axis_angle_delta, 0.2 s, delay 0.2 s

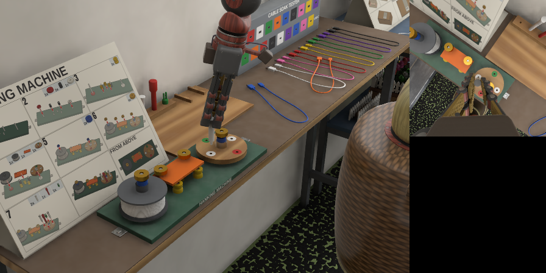R 463 162 130, 17 12 -98, 57 -82 0, 15. Base. Camera -178 1136 761, 48 -71 -51, -83 -56 0

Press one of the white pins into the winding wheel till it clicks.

position: -0.1 -0.3 -1.6; rotation: 0.99 -0.17 0.01 0.6; gripper: 0.0
base: 0.0 0.0 0.0
